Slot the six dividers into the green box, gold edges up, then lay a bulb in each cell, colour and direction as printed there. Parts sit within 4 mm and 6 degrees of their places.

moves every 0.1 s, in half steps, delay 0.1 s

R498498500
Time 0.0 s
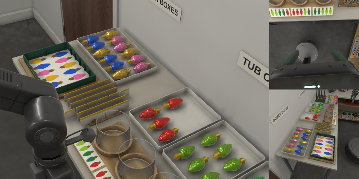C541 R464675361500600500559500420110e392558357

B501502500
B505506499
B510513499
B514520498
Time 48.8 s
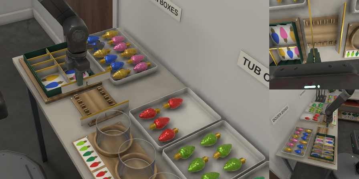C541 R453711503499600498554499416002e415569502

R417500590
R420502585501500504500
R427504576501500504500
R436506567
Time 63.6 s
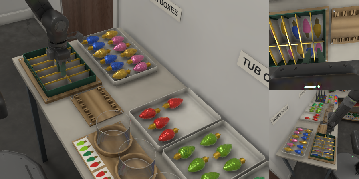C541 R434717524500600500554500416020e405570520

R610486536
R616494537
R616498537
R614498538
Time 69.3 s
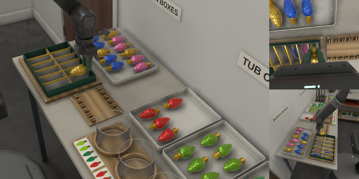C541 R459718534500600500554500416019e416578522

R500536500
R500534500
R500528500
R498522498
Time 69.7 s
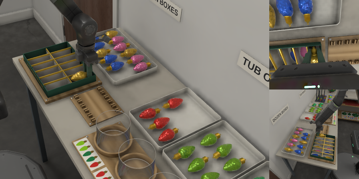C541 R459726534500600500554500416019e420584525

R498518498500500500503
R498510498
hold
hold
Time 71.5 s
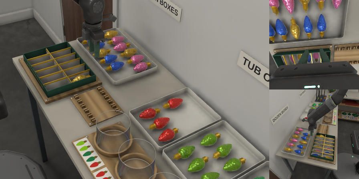C541 R466712556500600500554500416038e413581530

R529498615
R529500613
R528504607
R527508597
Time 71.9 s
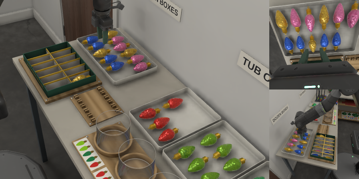C541 R472711581500600499554500416038e414592542

R523512586
R516522564
R511530541
R505528520
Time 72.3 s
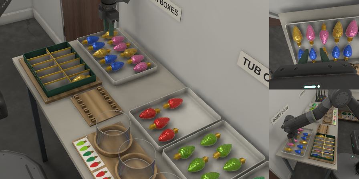C541 R477714599500600499554500416038e417606552

R501522504
R500514498
R500508498
R500502498
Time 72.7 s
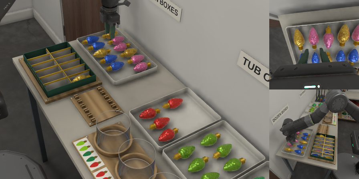C541 R478720603500600500554500416038e418610554

hold
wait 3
R499498496
hold
hold
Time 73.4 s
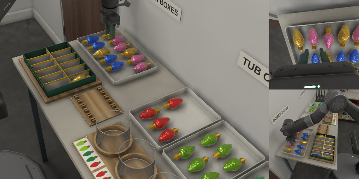C541 R478721603500600500554500416038e418611554

R500498498
hold
R500500498
R500512498
R500526498
R500532498
R500528500
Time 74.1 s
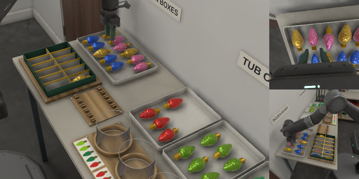C541 R478724603500600500554500416038e418613555

R500524498
R500520498
R500510498
hold
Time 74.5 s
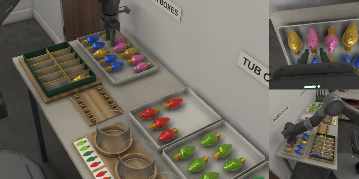C541 R478730603500600500554500416038e419616556

hold
R500498498500498500479
hold
hold
hold
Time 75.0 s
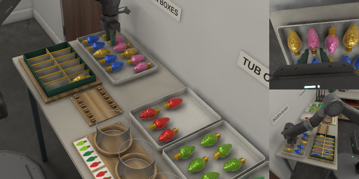C541 R478730603500600500555500416038e420617556

hold
hold
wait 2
R498484498
R498466498
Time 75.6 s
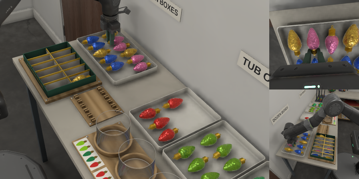C541 R478730603500600500555500416019e420617556

R500448498
R499438494
R489442479
R476452459
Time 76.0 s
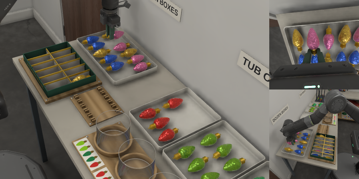C541 R478722603500600500555500416019e418610554

R461466431
R450478410
R443488401
R442494397
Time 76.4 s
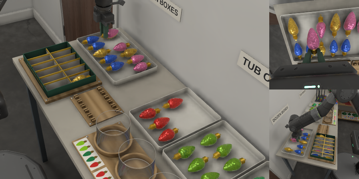C541 R471713589500600500555500416019e413595546

R442498395
R442498395
R440500395
R440500397
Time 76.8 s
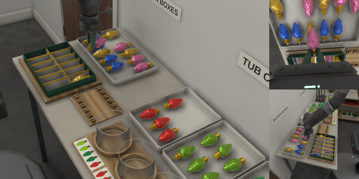C541 R458712567500600500555500416019e408582536

R445500404
R450502414
R458508423
R463510434500502500500
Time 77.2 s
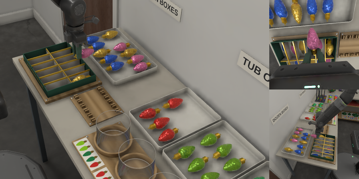C541 R446713546500600500555500416019e404574527

R474516455
R484518474
R492514487498500500500
hold
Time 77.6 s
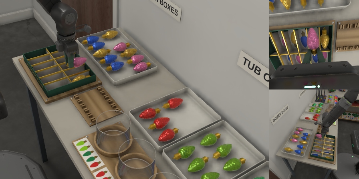C541 R441716536500600501554500416019e405573525

hold
hold
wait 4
R498512500
R498526500
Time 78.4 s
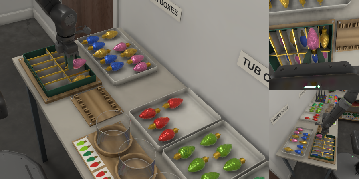C541 R440717536500600500554500416019e405573525

R498536500
R500536500
R498534498
R498530498
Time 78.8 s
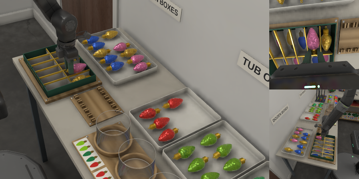C541 R440724536500600500554500416019e410578529

R500524500
R500518498500500500503
hold
hold
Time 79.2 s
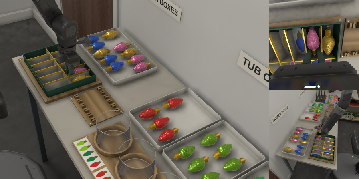C541 R440729536500600500554500416019e413583532

hold
R498500500
hold
hold
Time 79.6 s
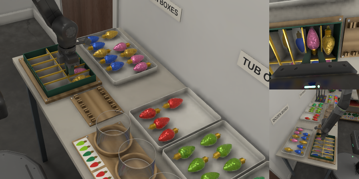C541 R440730536500600500554500416022e413583533

R500498498
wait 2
R498486498
R498470498
R500452500
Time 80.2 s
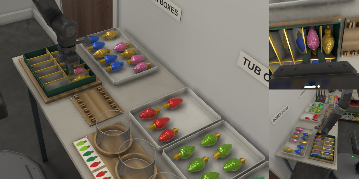C541 R440728536500600500554500416022e412582532

R502440502
R516438512
R532444528500500500516
R555460547
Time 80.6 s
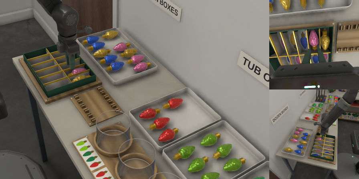C541 R441717537500600500554500416022e406574526

R573476563
R582490570
R582498570
R575508565
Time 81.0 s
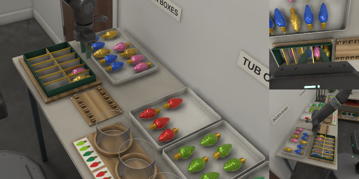C541 R458712552500600499554500416038e409576528

R566514556
R546524540
R527530523
R511528509
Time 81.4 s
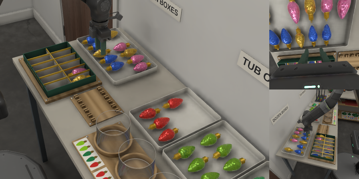C541 R471716563499600499554500416038e416586534

R502522502
R498514500
R498508498
hold
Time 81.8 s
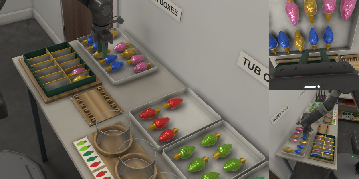C541 R472720563500600500554500416038e419590536

R500500498
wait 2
R498512498
R500526498
R500532498
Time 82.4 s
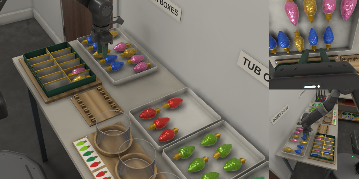C541 R472722563500600500554500416038e419591537

R500530498
R498526498
R498520498
R500512498
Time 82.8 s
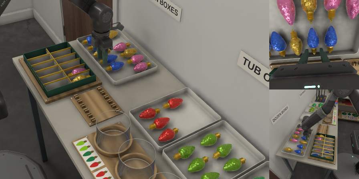C541 R472728563500600500554500416038e422596539

hold
hold
R498498500502500500479
hold
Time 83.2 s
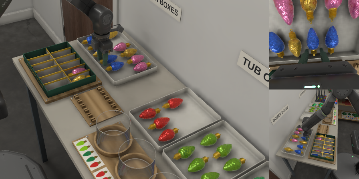C541 R472730563500600500554500416038e422597539

hold
hold
hold
hold
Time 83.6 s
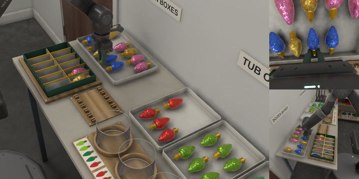C541 R472730563500600500554500416019e422597539

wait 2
R500482498
R500466498
R498450498
R498440498500496500500
R491442495500472500500
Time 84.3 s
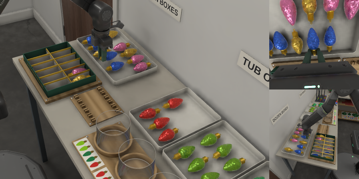C541 R472726563500600500554500416019e420593537

R483452492500442500500
R475468491500418500500
R470482490500402500500
R468490490500396500500
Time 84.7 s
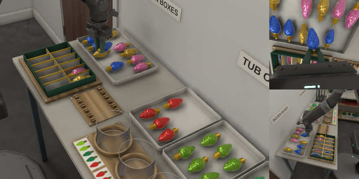C541 R469714562500600500582500442019e415585533

R470494488500396498500
R470496488500396498500
R468498488500396500500
R468498488500394500500
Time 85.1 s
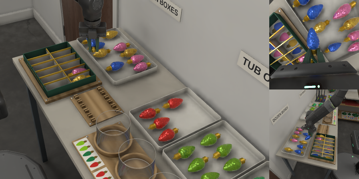C541 R462713560500600500599500517019e411581532

R470500488500394500500
R470500488500396500500
R470498488500396500500
R468500488500396500500
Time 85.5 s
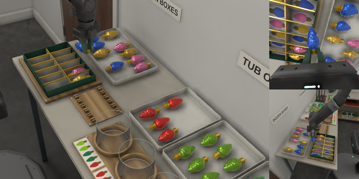C541 R456713557500600500557500582019e408579532

R468502488500396500500
R470506488500396500500
R472510489500400500500
R479516491500426500500
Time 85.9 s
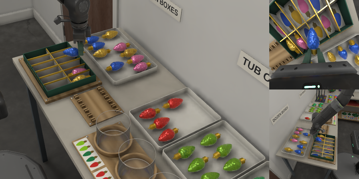C541 R450713555500600500492500600019e405577531

R487518494500456500500
R494512497500480500500
R498504498
hold
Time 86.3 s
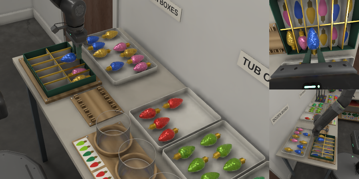C541 R446717554500600500446500584019e405578533

R498498498500500500500
R500500500
R500512500
R500526498
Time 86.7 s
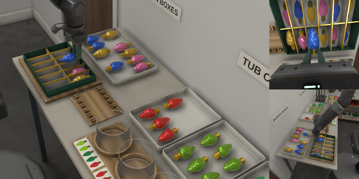C541 R446717554500600500446500584019e405578533

R498534498
R500536498
R500534498
R500530498
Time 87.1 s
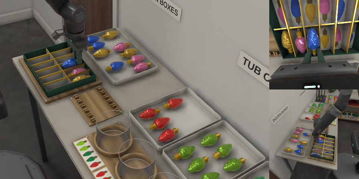C541 R446725554500600500446500584019e409583537

R498524498
R498516498502500500503
R498508498
hold
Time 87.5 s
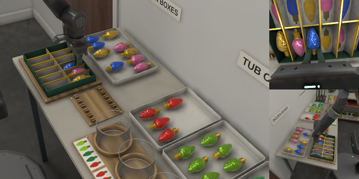C541 R446730554500600500446500584019e411587539

hold
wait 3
R500484500
R500468500
R500452498
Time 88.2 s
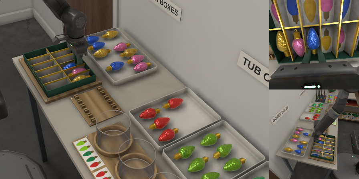C541 R446729554500600500446500584022e411586539

R500442500500504500500
R506440513500524500500
R512446533500548500516
R519460552498574500500
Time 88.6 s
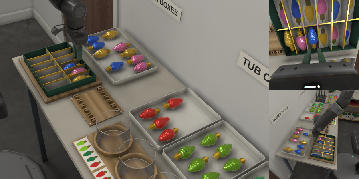C541 R447718555500600501453500588022e406579534

R522476564500594500500
R525488569500604500500
R525494569500606500500
R525496569500606500500
